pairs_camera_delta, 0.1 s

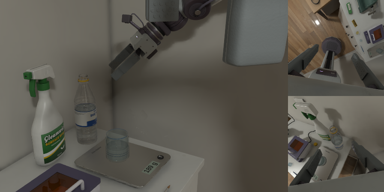R -85 -75 956, -72 67 15, -15 -37 92, 92. L 28 -45 180, 0 93 37, -27 -35 90, 104. Camera 508, 0 -93 -37

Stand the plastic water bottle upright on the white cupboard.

R: position x=+3 y=-10 z=-3 rotation rx=-0.2 ry=-0.1 rz=-0.1 | L: position x=+0 y=+0 z=+0 rotation rx=+0.0 ry=+0.0 rz=+0.1
